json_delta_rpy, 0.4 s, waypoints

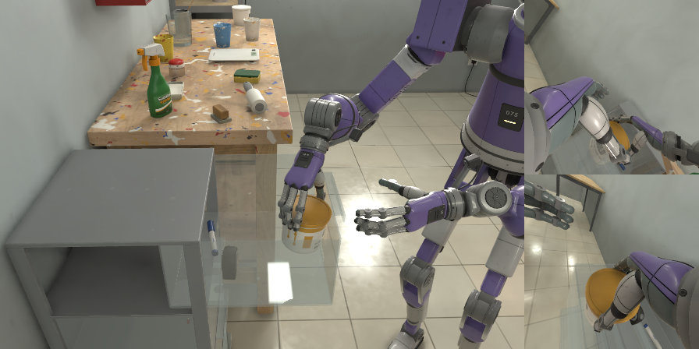R 514 -231 209, 5 17 -98, 99 13 8, 96, tips 15 -12 122, 22 109 123, 3 103 125, -12 100 121. L 475 -108 290, 21 -97 -10, -98 -21 0, 96, tips 15 20 119, 21 -114 120, 4 -115 120, -13 -115 117. Camera 1116 205 780, -61 -58 -54, -69 72 0

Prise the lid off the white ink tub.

{"right": {"position": {"x": -6.6, "y": -9.8, "z": 84.7}, "rotation": {"roll": -0.1, "pitch": 0.3, "yaw": -0.8}, "grip": 0.93, "thumb": {"thumb_x": -4.5, "thumb_y": 33.4, "thumb_z": 1.9}, "index": {"index_x": -2.4, "index_y": -32.0, "index_z": 6.5}, "middle": {"middle_x": 2.2, "middle_y": -20.0, "middle_z": -0.1}, "ring": {"ring_x": 1.3, "ring_y": -11.1, "ring_z": 1.2}}, "left": {"position": {"x": -0.2, "y": 0.1, "z": 0.2}, "rotation": {"roll": 0.1, "pitch": -0.6, "yaw": 0.5}, "thumb": {"thumb_x": 0.2, "thumb_y": 0.5, "thumb_z": -0.9}, "index": {"index_x": -0.1, "index_y": 0.6, "index_z": -0.2}, "middle": {"middle_x": 0.0, "middle_y": -0.1, "middle_z": 0.0}}}
